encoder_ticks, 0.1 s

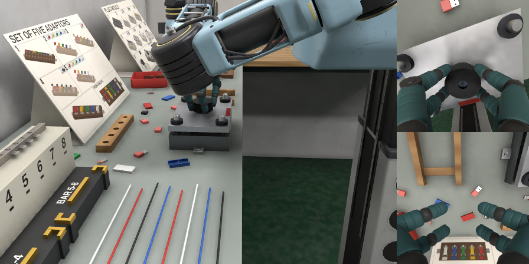R joints 83 76 -88 117 87 -87 -49, 413 -320 128, -1 1 -100, 1 100 1, 37, tips 19 -26 111, 19 26 111, -19 26 111, -19 -26 111. L joints 63 -1 -82 98 64 -101 165, 323 -99 82, 0 1 -100, -34 -94 -1, 31, tips 20 23 130, 19 -24 130, -19 -24 131, -19 24 131. Torso joints 739. Base. Camera 239 819 392, 10 -92 -39, -100 -10 -2
2998,2915,1049,3377,3038,1058,1491,37,19,-26,111,19,26,111,-19,26,111,-19,-26,111,2769,2036,1114,3159,2774,896,3920,31,20,23,130,19,-24,130,-19,-24,131,-19,24,131,739,0,0,2048

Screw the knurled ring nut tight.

2998,2915,1049,3377,3038,1058,1491,36,19,-26,111,19,26,111,-19,26,111,-19,-26,111,2789,2039,1101,3160,2794,912,3790,16,19,2,121,19,10,113,-19,11,114,-19,-10,114,739,0,0,2048
